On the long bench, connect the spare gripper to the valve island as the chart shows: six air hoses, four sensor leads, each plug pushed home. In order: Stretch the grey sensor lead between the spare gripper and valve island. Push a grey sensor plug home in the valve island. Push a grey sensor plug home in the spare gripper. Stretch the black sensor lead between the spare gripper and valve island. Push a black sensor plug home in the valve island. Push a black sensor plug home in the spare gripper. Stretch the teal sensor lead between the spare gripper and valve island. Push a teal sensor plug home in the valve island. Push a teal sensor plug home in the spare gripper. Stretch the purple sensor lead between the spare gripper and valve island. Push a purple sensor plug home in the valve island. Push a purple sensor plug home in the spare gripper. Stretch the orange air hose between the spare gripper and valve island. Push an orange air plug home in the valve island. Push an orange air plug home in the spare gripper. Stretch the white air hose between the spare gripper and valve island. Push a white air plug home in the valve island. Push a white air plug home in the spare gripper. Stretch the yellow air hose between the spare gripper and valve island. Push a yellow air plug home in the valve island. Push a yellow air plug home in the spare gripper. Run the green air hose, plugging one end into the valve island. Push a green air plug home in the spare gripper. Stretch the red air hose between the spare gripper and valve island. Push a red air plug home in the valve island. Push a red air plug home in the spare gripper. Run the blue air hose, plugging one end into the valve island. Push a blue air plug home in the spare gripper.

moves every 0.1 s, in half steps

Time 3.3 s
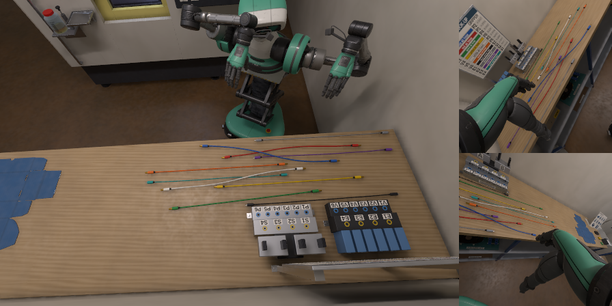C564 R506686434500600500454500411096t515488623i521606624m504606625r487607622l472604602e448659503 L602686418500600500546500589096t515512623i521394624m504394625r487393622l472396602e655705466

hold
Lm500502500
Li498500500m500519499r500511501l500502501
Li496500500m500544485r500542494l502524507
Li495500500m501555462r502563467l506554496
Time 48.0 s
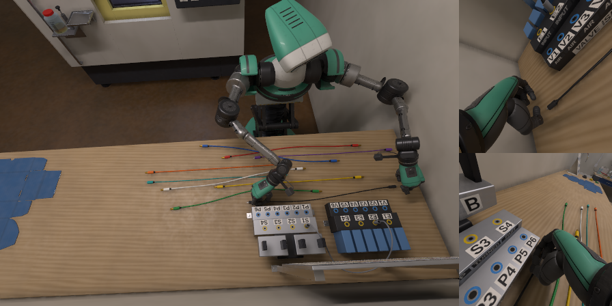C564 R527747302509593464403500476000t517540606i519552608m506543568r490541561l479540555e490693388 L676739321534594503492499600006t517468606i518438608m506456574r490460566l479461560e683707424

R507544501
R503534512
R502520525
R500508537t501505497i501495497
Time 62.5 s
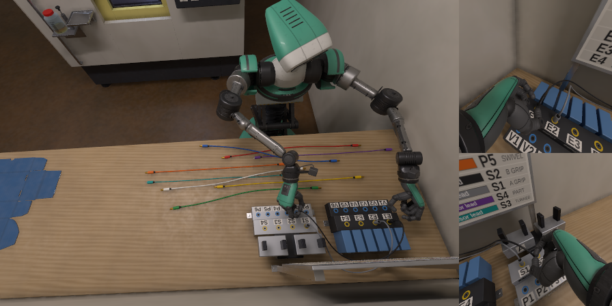C564 R559717287553571454434500425000t517537607i520551608m507546562r490544556l478542551e492683390 L648721286452572449427500569012t517472607i517434608m506457574r490459566l479461559e671706409

R470504480 L427482527503512497500e506484504
R477506477497502499500 L413490526505512496500
R488508472499502498500 L404490526505514496500
R493510468 L403490526505514496500
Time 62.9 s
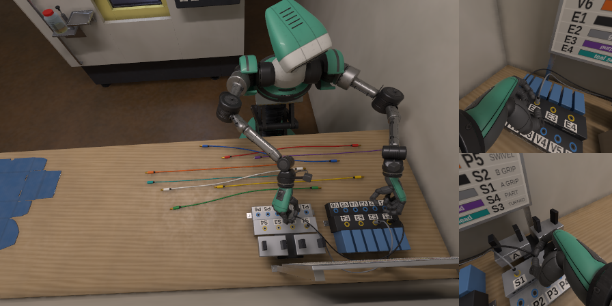C564 R555718281552571453433500426000t517537607i520551608m507546562r490544556l478542551e492685389 L630719291450574455434501575012t517472607i517434608m506457574r490459566l479461559e671704409

R500510465 L404490526505514496500
R501510467 L411492525505512496500
R502508480t503513493i502488492 L442494516503508497500
Rt502512493i501489492
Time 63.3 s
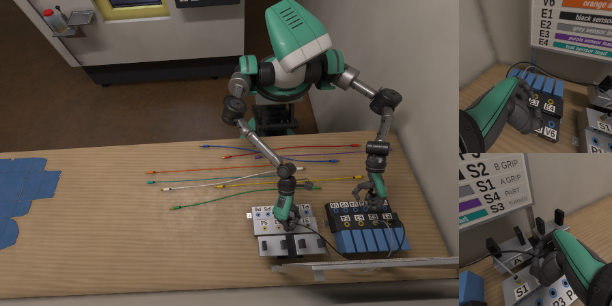C564 R555720276552571453433501426000t516537607i519551608m507546562r490544556l478542551e498688387 L615718296449577461439500579012t517472607i517434608m506457574r490459566l479461559e668704407

hold
hold
hold
hold
L501500502
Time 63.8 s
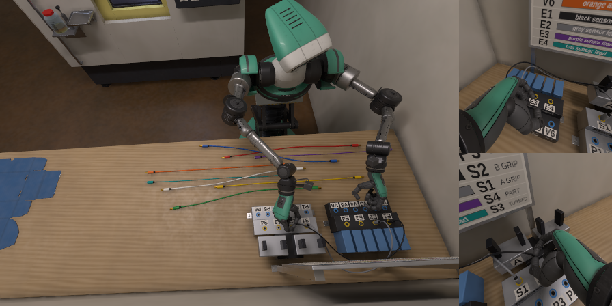C564 R555720276552571452432500426000t517537607i521551608m507546562r490544556l478542551e498688387 L615717296449577461439500579012t517472607i517434608m506457574r490459566l479461559e668703406

hold
hold
hold
R502506504
R504512509
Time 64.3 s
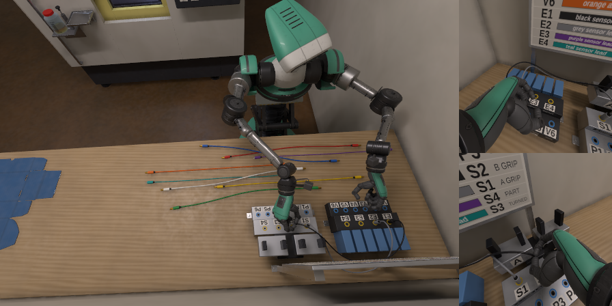C564 R555720276552571452432500426000t517537607i521551608m507546562r490544556l478542551e497688387 L615717296449577461439500579012t517472607i517434608m506457574r490459566l479461559e668704407

R503516507
R502514504
hold
Ri501489493
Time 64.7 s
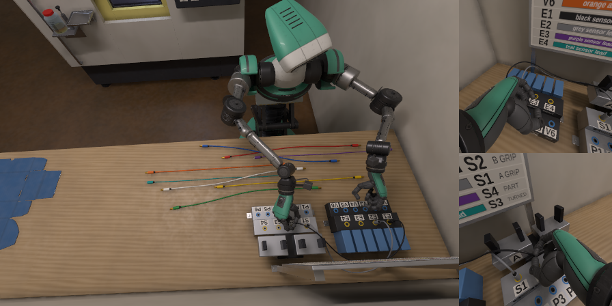C564 R556723277552571452432500426000t517537607i521551608m507546562r490544556l478542551e497689387 L615717296449577461439500579012t517472607i517434608m506457574r490459566l479461559e668704407

R500502500
hold
Rt502513493i502488492
R501504497t503516490i503486489
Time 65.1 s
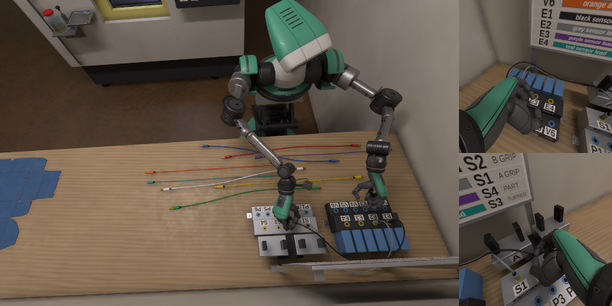C564 R556723277552571452432500426000t516537607i519551608m507546562r490544556l478542551e497689387 L615717296449577461439500579012t517472607i517434608m506457574r490459566l479461559e668704407

R501508491t504518489i504484488
R502514490t504520487i504482486
R503520492500502500500t504522485i504481484
R503524497t505523485i505480484
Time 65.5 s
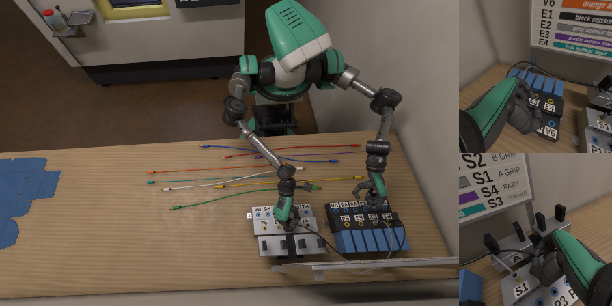C564 R556724276552570452432500426000t516538606i519551608m507546562r490544556l478542551e498690386 L615717296449577461439500579012t517472607i517434608m506457574r490459566l479461559e668703407

R503530497
R503534497
R503540497
R503534497
